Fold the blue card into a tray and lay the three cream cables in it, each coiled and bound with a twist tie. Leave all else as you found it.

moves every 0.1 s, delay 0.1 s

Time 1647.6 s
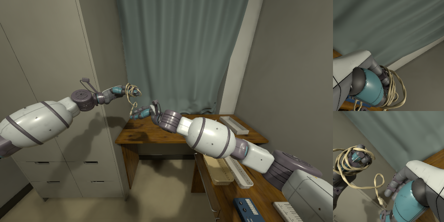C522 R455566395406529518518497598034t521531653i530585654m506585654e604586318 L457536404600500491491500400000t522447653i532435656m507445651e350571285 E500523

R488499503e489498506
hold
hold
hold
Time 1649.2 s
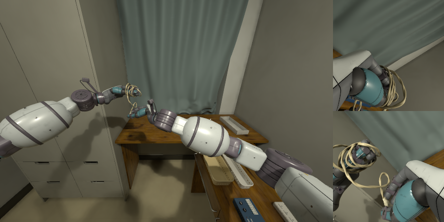C522 R451566396406528518518497598014t522539653i530575655m506573655e599586320 L457536404600500491491500400000t522447653i532435656m507445651e350571285 E500523

Rt500504500i500495500m500495500
Rt500501500i500497500m500495500
Rm500499500
Rt501507498i500495498m500499499
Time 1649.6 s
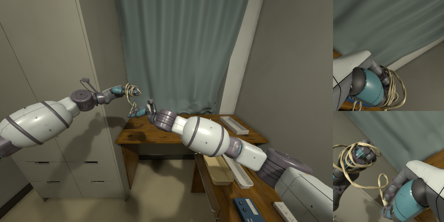C522 R451566396406528518518497598008t521541653i530571655m506567655e599586320 L457536404600500491491500400000t522447653i532435656m507445651e350571285 E500523

Rt501514496i500491497m500498498
Rt502517495i500489496m501496498
hold
Ri499488496m501495498
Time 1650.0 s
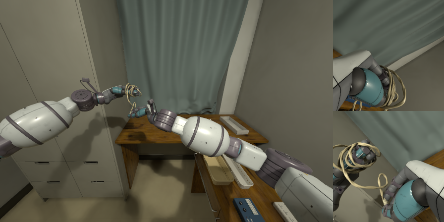C522 R451566396406528518518497598005t521544653i530571655m506568654e599586320 L457536404600500491491500400000t522447653i532435656m507445651e350571285 E500523

Rt502515495
hold
hold
hold
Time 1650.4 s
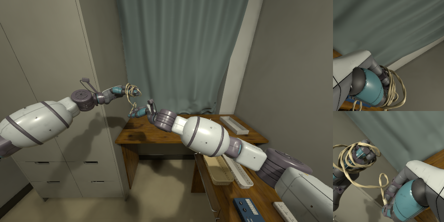C522 R451566396406528518518497598005t521544653i530571655m506567654e599586320 L457536404600500491491500400000t522447653i532435656m507445651e350571285 E500523

hold
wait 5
Rt504515495
hold
hold
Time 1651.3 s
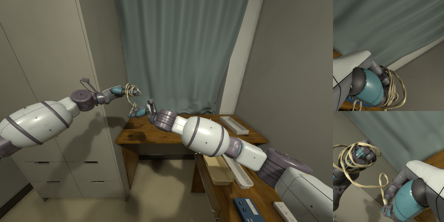C522 R451566396406528518518497598005t521544653i530571655m506567654e599586320 L457536404600500491491500400000t522447653i532435656m507445651e350571285 E500523

hold
hold
R501500500
hold
hold
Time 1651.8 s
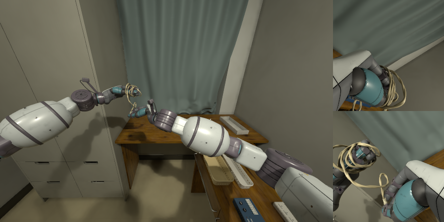C522 R451566396406528518518497598004t522544653i530571655m506567654e599586320 L457536404600500491491500400000t522447653i532435656m507445651e350571285 E500523

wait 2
Re493515497
Re488529494
Re484534493
Re483533492
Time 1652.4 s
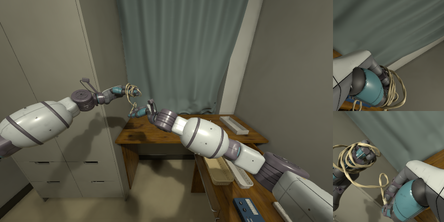C522 R451566396406529518518497598004t522544653i530571655m506567654e597591319 L457537404600500491491500400000t522447653i532435656m507445651e350571285 E500523

Re481533492
Re479533491
Re477533490
Re476531489
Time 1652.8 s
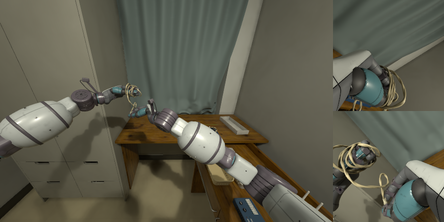C522 R451566396406529518518498598004t522544653i530571655m506567654e590605316 L457537404600500491491500400000t522447653i532435656m507445651e350571285 E500523

R500500500e474530489
R501498506500496500500e486515495 L505495502
R504494516499489500500 L514485505500500502500
R509489524499484501500 L521477507500500503500
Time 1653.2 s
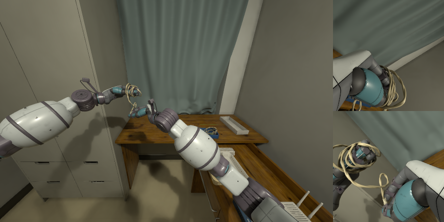C522 R451566397406529515515498599004t522544653i530571655m506567654e581615313 L458536404600500491491500400000t522447653i532435656m507445651e351570286 E500523

R513489528499482501500e520460516 L525477508500500504500
R513489528499481501500e507469515 L525478507500500504500
R510487528499481501500e493475515 L522476506501499504500
R508486526499484500500 L519480503501499504500
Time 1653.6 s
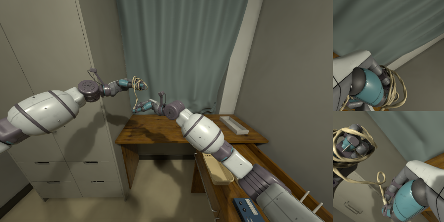C522 R454562406405528491491499600005t522544653i530571655m506567654e586602318 L466527407599505491491500400000t522447653i532435656m507445651e354562293 E500523

R508485526500488498500 L517485499500500503500
R510484525501493496500 L516494493500500503500
R511484524501498495500 L515503487500500503500
R512481524502503493500 L511508482500500503500e491490490
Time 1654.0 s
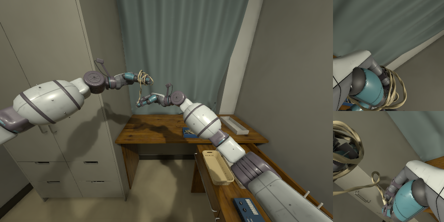C522 R459556416409530473472500596005t522544653i530570655m506567654e580592325 L475521407599510491491500400000t522447653i532435656m507445651e357555296 E500523

R511480522503505491500 L508513479500500503500
R510477520503506489500 L503516479501500504500
R509476519503506487500 L499520481501500504500
R508472516503505486500 L495522486500500504500
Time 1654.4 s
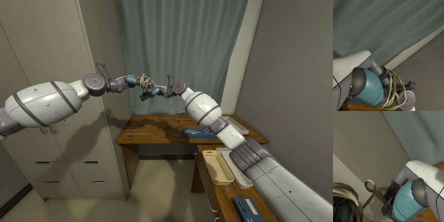C522 R463548426412542479477500597005t521543653i530570655m506567654e579580329 L478526399599515491491500400000t522447653i532435656m507445651e353552292 E500523

R508470512503504485500e499452508 L492524490500500505500
R508470505503504484500 L491525496500500505500
R509468498503503484500t505516496m500494497 L491525502500500505500
R509469491503502484500 L492525507500500505500
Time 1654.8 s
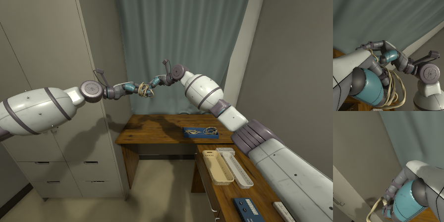C522 R467537431421560486483500598005t521543653i530569655m506568655e578561333 L475536395597521491491500400000t522447653i532435656m507445651e349554287 E500523

R509471486503501485500 L491524512500500505500e501503501
R508474481502500486500 L491522517500500505500
R507475478502500487500t506519494i500492497 L492520520500500505500
R505481481501500490500t500512496i500494498 L495515516
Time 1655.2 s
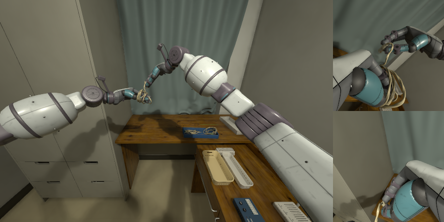C522 R472526426435576490485499599000t523548652i529564653m506565653e579546333 L471546399596528491491500400000t522447653i532435656m507445651e350556288 E500523

R503491491500500494500m500499500 L497507508
Rt498498502i500501502m499502503 Lt502478491i497520492m500501499
R499500500t499500502i500500501 Lt501484494i497515494m499499500
Rt499501501 Lt501487496i498514495m499499501
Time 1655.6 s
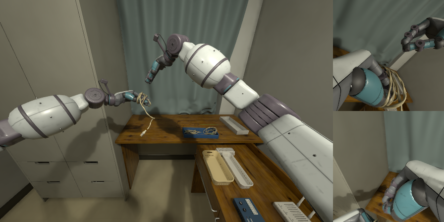C522 R473521421443582491485500599000t522550652i530565654m506562652e580539332 L470551403595530491491500400000t522447653i531435656m507444651e352558290 E500523

Rt500504499i500496499m500499500
Rt501510497i500493498m500497499 Lm500499501
Rt501511496i500491497m501497498
Rt500504499i500496499m500500499
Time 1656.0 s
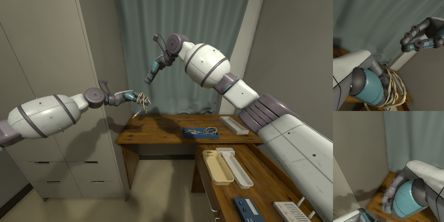C522 R473521421443582491485500599000t522550653i530565655m506563654e580539332 L470550403595530491491500400000t521447653i530435656m506444652e352558290 E500523

R500500500t500501499i500498499m500501500 Lt502487495
Rt500502500i499497499
Rt500503499
L500499499
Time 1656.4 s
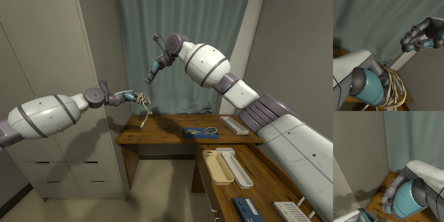C522 R473521421443582491485500599000t521550653i530565655m506563654e580539332 L470550403595530491491500400000t521447653i530435656m506443652e352558290 E500523

R500500499t501503499i500497499
Ri500498499
L500500499
Rt500503499
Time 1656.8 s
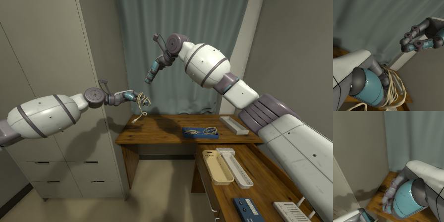C522 R473521420443582491485500599000t521550653i530565655m506563654e580539332 L470550403595530491491500400000t521447653i530435656m506443652e351558290 E500523

hold
hold
hold
hold
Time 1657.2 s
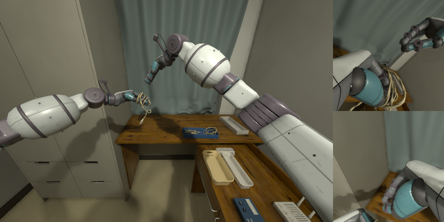C522 R473521420443582491485500599000t521550653i530565655m506563654e580539332 L470550403595530491491500400000t521447653i530435656m506443652e351558290 E500523

hold
hold
hold
hold
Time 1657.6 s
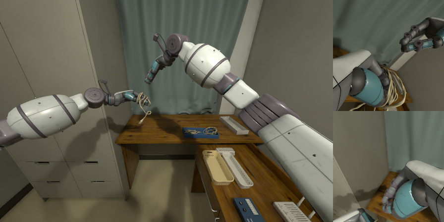C522 R473521420443582491485500599000t521550653i530565655m506563654e580539332 L470550403595530491491500400000t521447653i530435656m506443652e351558290 E500523

hold
hold
hold
hold
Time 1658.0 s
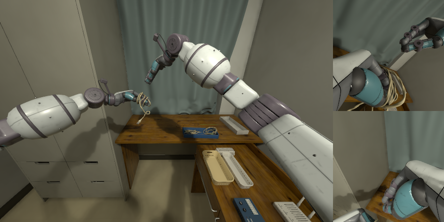C522 R473521420443582491485500599000t521550653i530565655m506563654e580539332 L470550403595530491491500400000t521447653i530435656m506443652e351558290 E500523

hold
hold
hold
hold
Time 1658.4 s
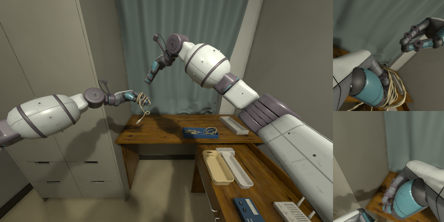C522 R473521420443582491485500599000t521550653i530565655m506563654e580539332 L470550403595530491491500400000t521447653i530435656m506443652e351558290 E500523

hold
R520506498
R540512497t500498500i500502500m500504501
R551516496500500501500t500489500i500512501m500514501 L501500500
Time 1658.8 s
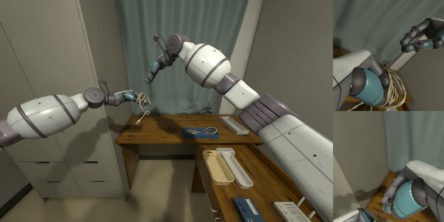C522 R476522420443582491485500599000t521550653i530565655m506563654e582540332 L470550403595530491491500400000t521447653i530435656m506443652e352558290 E500523

R547516495499499503500t500481500i500520500m500519500 L502498500
R535518494497499505500t501482500i500519500m500519500e532521488 L498497500500500499500
R522520492496498507500i500511499 L494497500500500497500
R508521490495497511500 L492495501500500496500
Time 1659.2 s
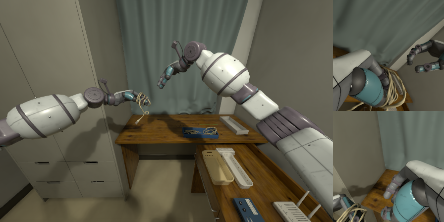C522 R492528418441580491484500599020t521538653i530579655m506578654e597550327 L470550403595530491491500400000t521447653i530435656m506443652e351558289 E500523

R500524490493497514500 L491495501500500496500
R494524489492497516500 L492493501499500495500
R492524488491497517500 L492492500499500494500
R490525488491496518500 L492491499500500494500
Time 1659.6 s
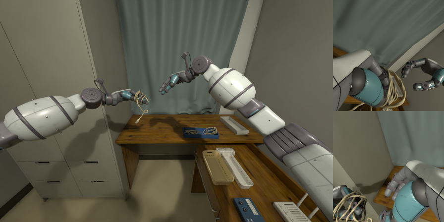C522 R495538413427566482480505598036t522530653i530586654m506586654e604564324 L467547403597524491491500400000t521447653i530435656m506443652e351561288 E500523

R489525487492496518500 L491492500500500494500
R488525487492496518500 L491493500499500494500t502484494i499516494m500501500
R488526487491496518500e498543487 L492492500499500494500t503481493i499518493m500501499
R488526488491496518500 L492492500500500494500t503478491i499520492m500502498
